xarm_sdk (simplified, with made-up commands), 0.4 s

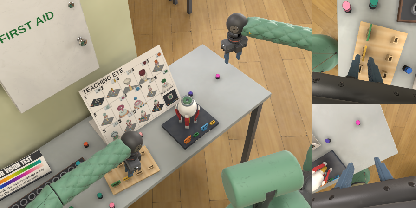R 765 -324 241, 0 0 -100, -1 -100 0, 51. L 507 315 73, -3 21 -98, 99 11 -1, 20. Base. Camera -231 373 1418, 60 -18 -78, -38 -92 -8
right.set_servo_cartesian([765.0, -324.3, 241.1, 179.9, 0.3, -0.3])
right.set_gripper_position(395)
left.set_servo_cartesian([507.2, 315.5, 72.9, -179.5, -12.4, 96.2])
left.set_gripper_position(153)
base.move(0.0, 0.0, 0.0)

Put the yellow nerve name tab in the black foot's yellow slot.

right.set_servo_cartesian([764.8, -324.2, 241.3, 180.0, 0.2, -0.3])
left.set_servo_cartesian([507.1, 316.1, 63.6, -179.6, -12.4, 96.2])
base.move(0.0, -0.1, 0.0)
